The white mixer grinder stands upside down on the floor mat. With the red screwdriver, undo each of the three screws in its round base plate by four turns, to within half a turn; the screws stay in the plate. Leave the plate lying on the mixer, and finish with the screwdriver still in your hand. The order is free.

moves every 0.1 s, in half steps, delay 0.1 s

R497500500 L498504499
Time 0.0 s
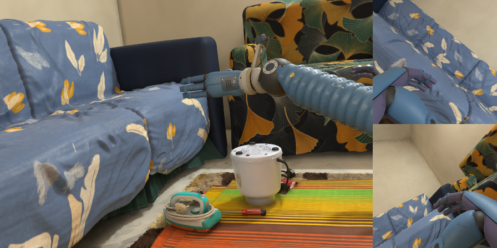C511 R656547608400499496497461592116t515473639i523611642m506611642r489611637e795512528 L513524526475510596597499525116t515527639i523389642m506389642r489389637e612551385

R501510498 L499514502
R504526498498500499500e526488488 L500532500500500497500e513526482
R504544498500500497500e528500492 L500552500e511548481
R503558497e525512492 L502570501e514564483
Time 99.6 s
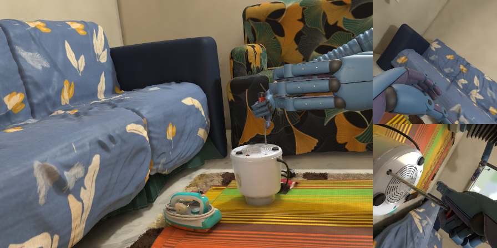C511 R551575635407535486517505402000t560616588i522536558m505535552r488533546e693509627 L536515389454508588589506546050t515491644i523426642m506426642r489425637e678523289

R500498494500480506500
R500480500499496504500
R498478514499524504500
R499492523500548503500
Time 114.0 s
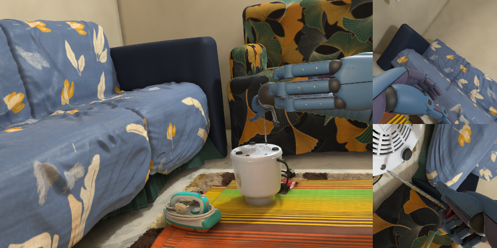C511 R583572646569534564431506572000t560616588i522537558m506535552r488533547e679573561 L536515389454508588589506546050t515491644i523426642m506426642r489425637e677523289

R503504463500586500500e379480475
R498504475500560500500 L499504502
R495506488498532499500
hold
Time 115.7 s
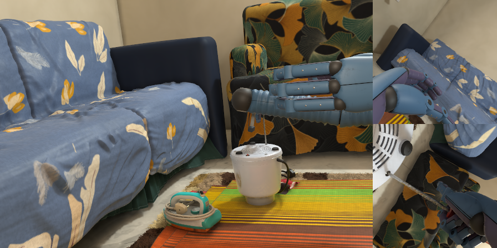C511 R585575638589535529467505594000t560616588i522536558m505535552r488533546e653571553 L536515389454508588589506546050t515491644i523426642m506426642r489425637e677523289

R487514531501420496500
R484514528502420494500e659502554
R479514524504420495500e659484570
R475514523504420495500
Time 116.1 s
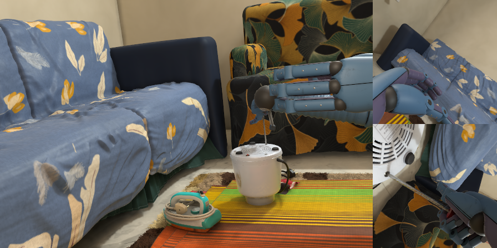C511 R581575647562535570424505564000t560616588i522536558m505535552r488534546e678574559 L536515389454508588589506546050t515491644i523426642m506426642r489425637e677523289

R472514518503418497500
R471516515503418497500
R468516510504418498500e642404624
R468516504504418498500
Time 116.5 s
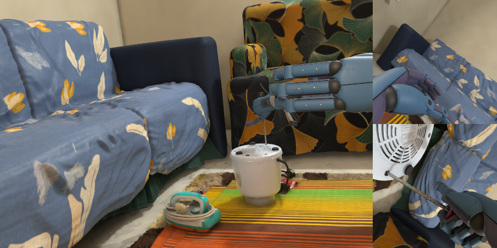C511 R573575652514535593401506512000t560616588i522536558m505535552r488534547e703565576 L536515389454508588589506546050t515491644i523426642m506426642r489425637e677523289

R469516500503422500500
R470516498503426500500
R471516494504426501500
R471516488503424503500
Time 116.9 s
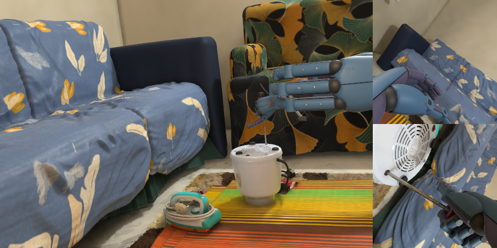C511 R563575651464534587409506459000t560616588i522536558m505535551r488534547e718541602 L536515389454508588589506546050t515491644i523426642m506426642r489425637e677523289

R472518487502428501500
R476516488502434501500
R479516485500436503500e497406547
R481516479502430504500e495444527 L498504499
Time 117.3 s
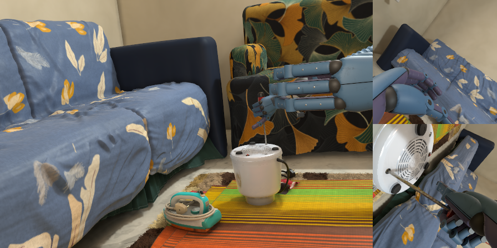C511 R556575647427534559439506421000t560616588i522536558m505535551r488534547e714511624 L536515389454508588589506546050t515491644i523426642m506426642r489425637e677523289

R482516474502422501500e484464518
R488516471502418501500 L497504500
R492516472502420501500
R497516476500430503500 L499504502
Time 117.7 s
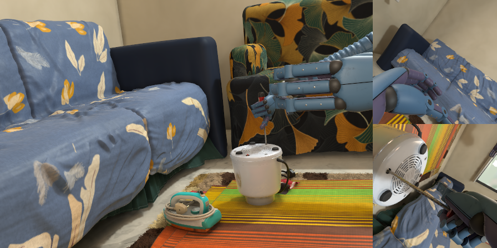C511 R552575640407534514487506401000t560616588i522536558m505535552r488534547e703507628 L536515389454508588589506546050t515491644i523426642m506426642r489425637e677523289

R497516482500446503500
R498502490500466503500
R498486499
R499482510500516503500
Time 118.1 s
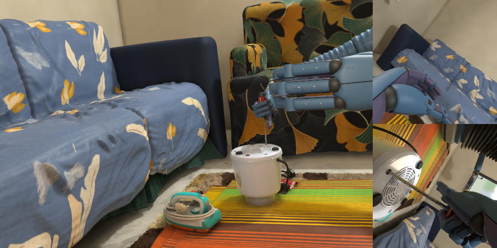C511 R552575633409534478526505404000t560616588i522536558m506535552r488533547e690511627 L536515389454508588589506546050t515491644i523426642m506426642r489425637e677523289

R500490521500544503500
R504502530500566503500
R507506535502580501500
R513504534500584500500
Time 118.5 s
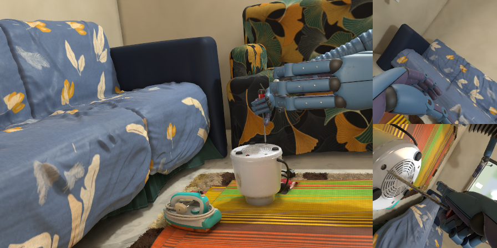C511 R551572637406533502500506400000t560616588i522536558m506535552r488534547e700508628 L536515389454508588589506546050t515491644i523426642m506426642r489425637e678523289

R517506530500578500500
R518508526500570500500
R517506523500568500500 L497506500
R523506520500572500500
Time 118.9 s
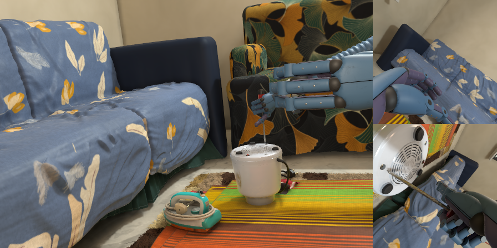C511 R555572646420533551448506415000t560616588i522536558m506535552r488534547e713508626 L536515389454508588589506546050t515491644i523426642m506426642r489425637e677523289

R530506518500578500500e571620411
R534506516501582498500e547638393
R536506513501584498500e515642384
R538506508500588500500e484634381
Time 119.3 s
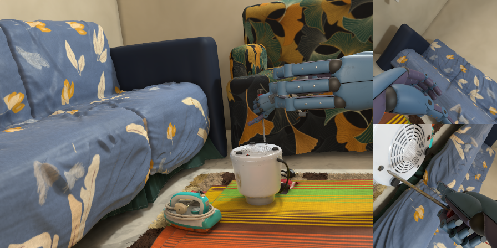C511 R562572651457533584412506453000t560616588i522536558m506535552r488534547e719532610 L536515389454508588589506546050t515491644i523426642m506426642r489425637e677523289

R538508501500590500500
R536502494503592500500
R537508487501598498500
R535506477501606498500e370572397 L499506502
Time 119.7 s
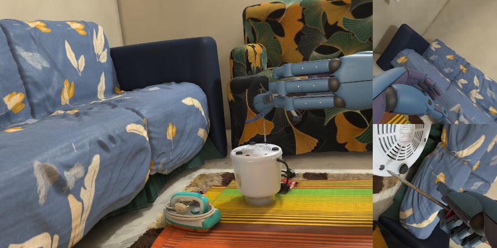C511 R573572652513534593401506512000t560616588i522536558m506535552r488534547e705559585 L536515389454508588589506546050t515491644i523426642m506426642r489425637e677523289

R532504469501610498500e351546412
R524504463501612498500e341522427
R515504461501608498500e343504437
R504504464501590498500e361498428
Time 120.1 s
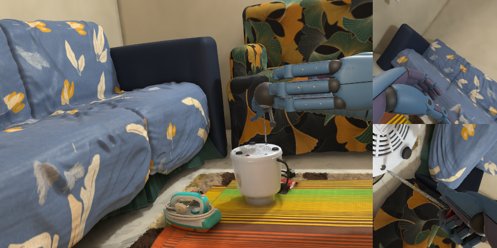C511 R584572645574534558437506577000t560616588i522536558m506535552r488534547e673570565 L536515389454508588589506546050t515491644i523426642m506426642r489425637e678523289

R498506472501564498500e400494441
R497506485500534497500
R497504497
R497506503500502500500
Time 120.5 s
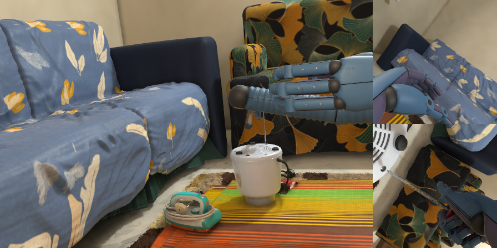C511 R586572636593533518479506598000t560616588i522536558m506535552r488534547e648568554 L536515389454508588589506546050t515491644i523426642m506426642r489425637e678523289

R496504502
R496506502
R496514502
R497522503 L497504500
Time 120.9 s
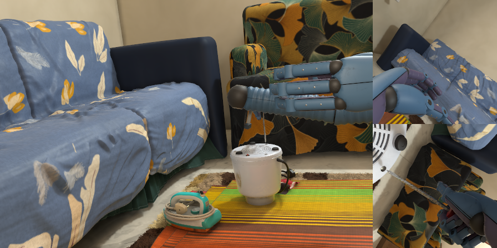C511 R585572636593533517480506598000t560616588i522536558m506535552r488534547e648568554 L536515389454508588589506546050t515491644i523426642m506426642r489425637e678523289

R497520503
R497516503
R497516503
R496518505500494500500
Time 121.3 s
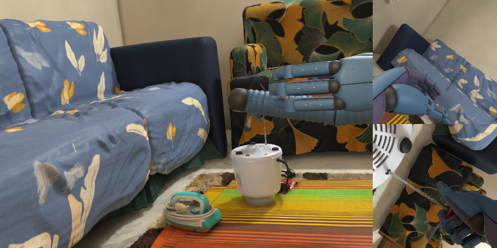C511 R585574636593533517480506598000t560616588i522536558m506535552r488534547e648569554 L536515389454508588589506546050t515491644i523426642m506426642r489425637e678523289

R497516510500478500500
R496516517500460497500
R494514526500440497500 L499502504
R491514532501426496500
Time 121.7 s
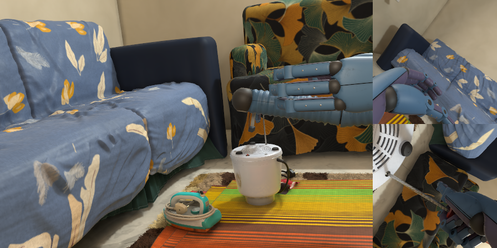C511 R585575639589535531466505594000t560616588i522536558m505535552r488534546e654571554 L536515389454508588589506546050t515491644i523426642m506426642r489425637e678523289

R487514531501422496500
R482514527501420496500e656500557
R478514523504420495500e660482571
R475514520505418497500
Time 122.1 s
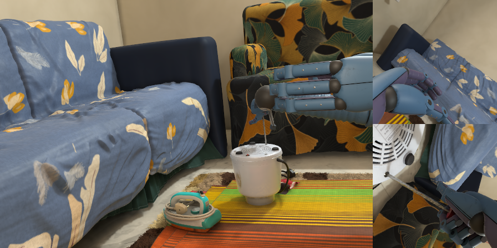C511 R580575647560535572422506562000t560616588i522536558m505535552r488534546e679573560 L536515389454508588589506546050t515491644i523426642m506426642r489425637e678523289

R472514518504418498500
R470514514504418498500
R468514507504418498500
R468514504503420500500
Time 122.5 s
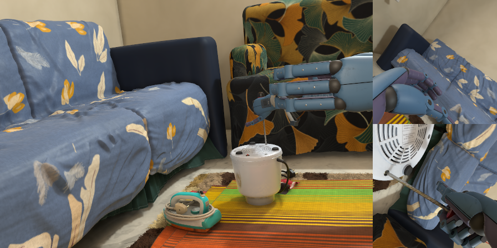C511 R572575652511534593401505510000t560616588i522536558m505535551r488534547e704564577 L536515389454508588589506546050t515491644i523426642m506426642r489425637e677523289

R466514500503420500500 L497504500
R467516495503420500500
R468516491502420501500
R469516487502420501500
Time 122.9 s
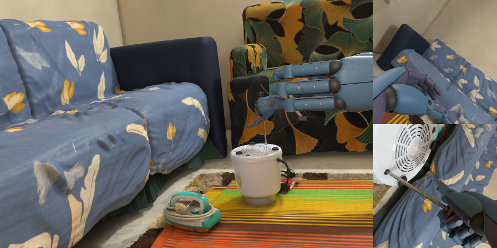C511 R562575651460534585411506455000t560616588i522536558m505535551r488534547e719539604 L536515389454508588589506546050t515491644i523426642m506426642r489425637e677523289

R472516484503424503500
R477514483502428504500e498388561
R479516479500426503500e493428536
R481516473500420500500e482456524
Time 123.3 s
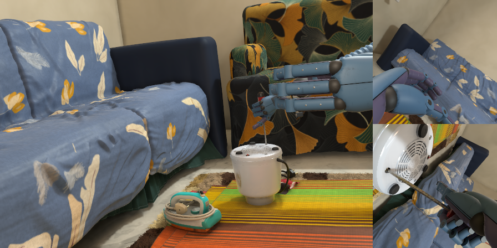C511 R555575646422533553445506416000t560616588i522536558m505535551r488534547e713510625 L536515389454508588589506546050t515491644i523426642m506426642r489425637e677523289

R487516473502418501500e473472516
R491516471500418503500
R495516475500430503500
R497516482500444503500
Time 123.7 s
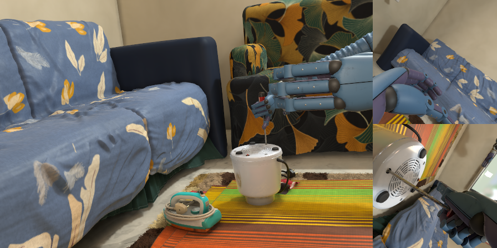C511 R551575637406533503499506400000t560616588i522536558m505535552r488534547e700509627 L536515389454508588589506546050t515491644i523426642m506426642r489425637e677523289

R499504489500464503500 L499504502
R498488496
R498482509500514503500
R497488521500540503500
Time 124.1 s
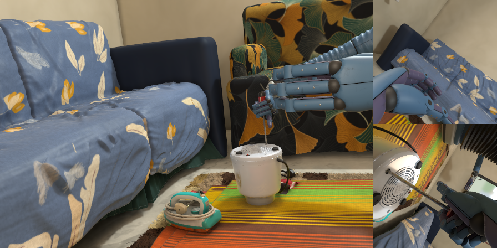C511 R552574633409533477526505404000t560616588i522536558m506535552r488534547e690511627 L536515390454508588589506546050t515491644i523426642m506426642r489425637e678523289

R505502528500562503500
R508506533502578501500 L497506500
R511504536500584500500
R515504531499580502500
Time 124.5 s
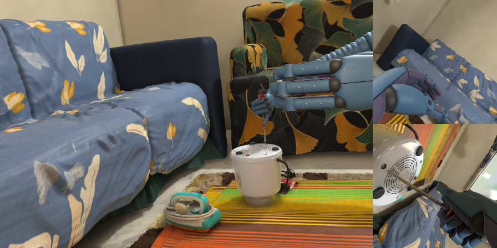C511 R551572640407532515486506401000t560616588i522536558m506535552r488534547e705507628 L536515389454508588589506546050t515491644i523426642m506426642r489425637e678523289

R519506527500576500500 L497506500
R522506524501574498500
R526504522500580500500
R533508520500588500500
